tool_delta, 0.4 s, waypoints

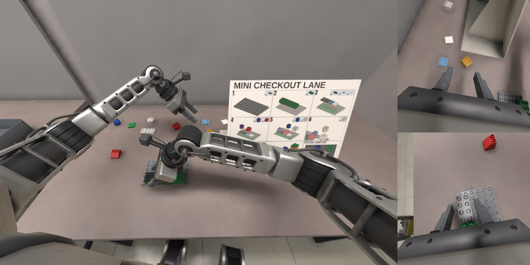R -147 415 207, -59 81 -2, -2 0 100, 48. L -19 350 440, 65 76 -1, -1 0 -100, 48. Base. Camera 456, 0 72 70, 100 0 0

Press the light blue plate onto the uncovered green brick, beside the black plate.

R503495445 L510442552504506495500 B500500500
